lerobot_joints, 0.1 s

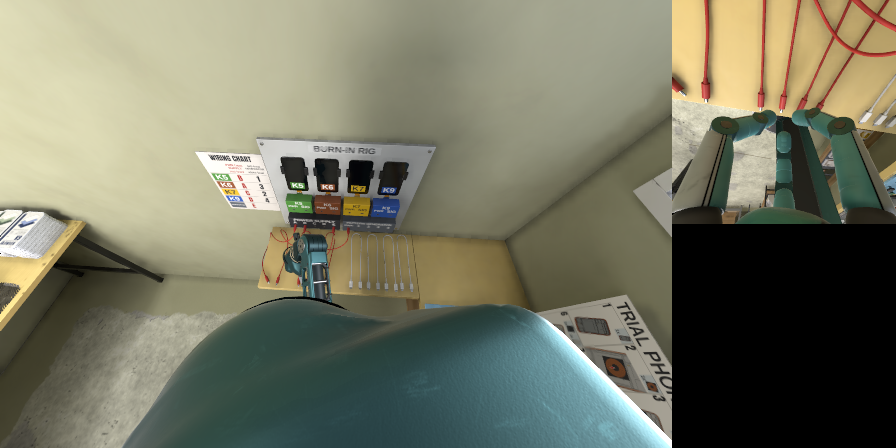R joints 22 2 104 31 -91 124, 391 -77 71, -12 -3 -99, -76 -64 11, 23, tips 0 -20 153, 17 10 153, -17 10 153. Torso joints 774. Base. Head -30 57. Camera 91 -34 855, 47 -27 -84, -49 -87 0
{"j1.pos": 22.2, "j2.pos": 1.9, "j3.pos": 104.4, "j4.pos": 30.9, "j5.pos": -91.3, "j6.pos": 123.7, "grip.pos": 16, "thumb_x.pos": 0.0, "thumb_y.pos": -19.5, "thumb_z.pos": 152.6, "index_x.pos": 17.4, "index_y.pos": 10.1, "index_z.pos": 152.5, "middle_x.pos": -17.4, "middle_y.pos": 10.1, "middle_z.pos": 152.8, "t1.pos": 773.6, "forward.pos": 0.0, "left.pos": 0.0, "turn_left.pos": 0.0, "pan.pos": -29.6, "tilt.pos": 57.3}

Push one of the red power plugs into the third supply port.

{"j1.pos": 25.1, "j2.pos": 2.5, "j3.pos": 100.6, "j4.pos": 33.5, "j5.pos": -88.9, "j6.pos": 127.3, "grip.pos": 16, "thumb_x.pos": 0.0, "thumb_y.pos": -19.5, "thumb_z.pos": 152.6, "index_x.pos": 18.2, "index_y.pos": 10.3, "index_z.pos": 152.8, "middle_x.pos": -17.3, "middle_y.pos": 10.1, "middle_z.pos": 152.8, "t1.pos": 773.6, "forward.pos": 0.0, "left.pos": 0.0, "turn_left.pos": 0.0, "pan.pos": -29.5, "tilt.pos": 57.3}
